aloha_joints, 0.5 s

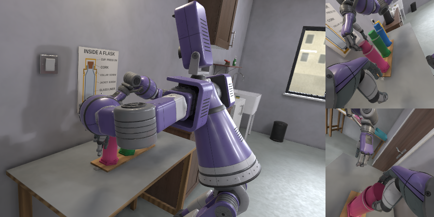R joints 95 11 -64 102 67 -78 7, 437 138 240, 2 0 -100, 26 96 0, 49, tips 14 15 124, 23 79 125, 6 79 125, -11 43 56. L joints 116 102 -101 130 105 -51 -39, 334 300 171, 0 0 -100, -54 84 0, 47, tips 15 -16 124, 24 -78 125, 7 -77 125, -10 -40 66. Torso joints 434. Base. Camera -244 869 571, 47 -85 -24, -85 -51 13
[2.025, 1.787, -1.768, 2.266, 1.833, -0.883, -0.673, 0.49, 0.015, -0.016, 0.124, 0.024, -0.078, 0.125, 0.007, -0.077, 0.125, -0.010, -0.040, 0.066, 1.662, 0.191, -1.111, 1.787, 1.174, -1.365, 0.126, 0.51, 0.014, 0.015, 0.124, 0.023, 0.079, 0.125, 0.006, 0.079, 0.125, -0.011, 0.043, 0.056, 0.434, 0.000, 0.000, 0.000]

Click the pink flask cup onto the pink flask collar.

[2.024, 1.787, -1.768, 2.266, 1.832, -0.883, -0.673, 0.49, 0.015, -0.016, 0.124, 0.024, -0.078, 0.125, 0.007, -0.077, 0.125, -0.010, -0.040, 0.066, 1.661, 0.193, -1.112, 1.790, 1.174, -1.366, 0.128, 0.55, 0.014, 0.012, 0.124, 0.024, 0.081, 0.125, 0.006, 0.082, 0.125, -0.011, 0.043, 0.056, 0.434, 0.000, 0.000, 0.000]
